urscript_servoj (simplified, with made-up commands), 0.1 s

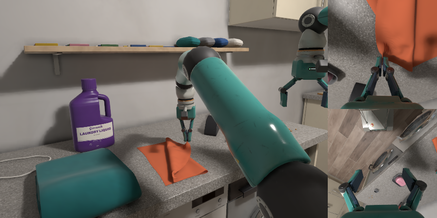R joints -43 37 72 -15 85 46, 434 65 212, 0 0 -100, 0 100 0, 96. L joints 19 41 62 -17 70 -13, 573 419 46, 4 -4 -100, -1 100 -4, 2. Torso joints 542. Camera -257 321 356, 95 22 -22, 22 -98 -2
right: servoj([-0.7489, 0.6417, 1.2628, -0.2544, 1.4839, 0.8025])
right: rq_move(0)
left: servoj([0.3303, 0.7164, 1.0825, -0.3001, 1.2185, -0.2350])
left: rq_move(250)
set_torso([0.542])

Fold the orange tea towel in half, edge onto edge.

right: servoj([-0.7491, 0.6437, 1.2606, -0.2546, 1.4843, 0.8026])
left: servoj([0.3823, 0.6491, 1.0465, -0.1873, 1.2901, -0.1673])
left: rq_move(255)
